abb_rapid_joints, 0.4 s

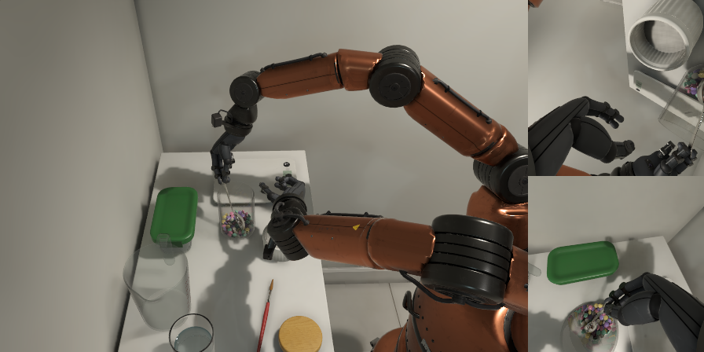R joints -1 47 -23 60 16 56 36, 633 -253 130, -6 67 -74, 61 -56 -56, 0, tips 13 37 104, 19 45 105, 5 37 103, -8 37 46. L joints -9 52 15 88 -117 -43 -40, 526 -190 168, 59 -79 -17, 80 53 29, 30, tips 12 -18 104, 20 -60 105, 5 -61 106, -8 -34 55. Torso joints 23. Camera 561 525 851, -2 -74 -68, -100 3 0
T_ROB_R: MoveAbsJ [-0.8,46.7,-23.4,60.5,15.8,55.8,35.6], vmax, fine, tool0;
T_ROB_R: g_MoveTo 0.0;
T_ROB_R: Set_thumb [13.2,36.8,103.7];
T_ROB_R: Set_index [19.4,45.5,104.9];
T_ROB_R: Set_middle [4.6,37.0,102.8];
T_ROB_R: Set_ring [-8.5,36.6,46.4];
T_ROB_L: MoveAbsJ [-9.1,52.2,15.2,87.8,-117.4,-43.2,-40.0], vmax, fine, tool0;
T_ROB_L: g_MoveTo 29.6;
T_ROB_L: Set_thumb [12.1,-18.2,104.2];
T_ROB_L: Set_index [19.8,-60.2,105.4];
T_ROB_L: Set_middle [5.1,-60.6,105.7];
T_ROB_L: Set_ring [-8.2,-33.5,55.5];
Set_torso [23.3];

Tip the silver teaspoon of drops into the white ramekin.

T_ROB_R: MoveAbsJ [-0.8,46.8,-23.4,60.4,15.8,55.8,35.6], vmax, fine, tool0;
T_ROB_R: Set_thumb [13.3,43.3,101.5];
T_ROB_R: Set_index [17.6,37.0,101.2];
T_ROB_R: Set_middle [4.5,35.7,101.9];
T_ROB_R: Set_ring [-8.4,36.6,46.3];
T_ROB_L: g_MoveTo 30.1;
T_ROB_L: Set_thumb [11.4,-17.5,104.3];
T_ROB_L: Set_index [20.2,-59.7,105.7];
T_ROB_L: Set_middle [5.0,-60.7,105.7];
T_ROB_L: Set_ring [-8.3,-33.5,55.6];
